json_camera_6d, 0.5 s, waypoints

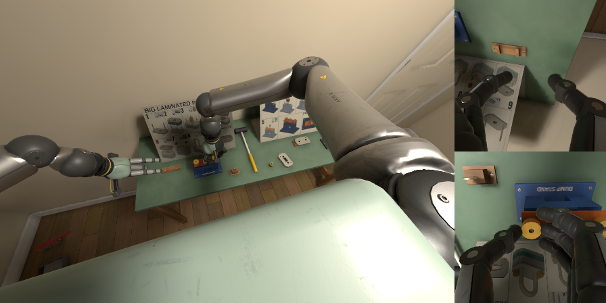R -60 26 732, 0 52 85, -95 25 -16, 22, tips 0 -19 145, 23 16 146, 0 20 147, -23 17 146. L -373 87 627, 11 24 96, -96 27 5, 44, tips 0 31 145, 23 -103 129, 0 -30 147, -23 -103 129. Base. Head -16 58. Camera 1600, 0 -52 -85
{"right": {"position": [-0.060, 0.026, 0.732], "rotation": [0.298, 0.814, -0.499, -0.955, 0.253, -0.156], "gripper": 0.022, "thumb": [0.000, -0.019, 0.145], "index": [0.023, 0.016, 0.146], "middle": [0.000, 0.020, 0.147], "ring": [-0.023, 0.017, 0.146]}, "left": {"position": [-0.373, 0.087, 0.627], "rotation": [0.245, 0.932, -0.266, -0.963, 0.266, 0.046], "gripper": 0.044, "thumb": [0.000, 0.031, 0.145], "index": [0.023, -0.103, 0.129], "middle": [0.000, -0.030, 0.147], "ring": [-0.023, -0.103, 0.129]}, "base": [0.000, 0.000, 0.000], "head": [-0.286, 1.021]}

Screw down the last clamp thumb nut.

{"right": {"position": [-0.060, 0.026, 0.733], "rotation": [-0.722, 0.588, -0.363, -0.691, -0.616, 0.378], "gripper": 0.006, "thumb": [0.000, -0.015, 0.144], "index": [0.023, 0.015, 0.146], "middle": [0.000, 0.016, 0.145], "ring": [-0.023, 0.017, 0.146]}, "left": {"position": [-0.373, 0.086, 0.627], "rotation": [0.245, 0.932, -0.266, -0.963, 0.266, 0.046], "gripper": 0.044, "thumb": [0.000, 0.031, 0.145], "index": [0.023, -0.103, 0.129], "middle": [0.000, -0.030, 0.147], "ring": [-0.023, -0.103, 0.129]}, "base": [0.000, 0.000, 0.000], "head": [-0.284, 1.019]}
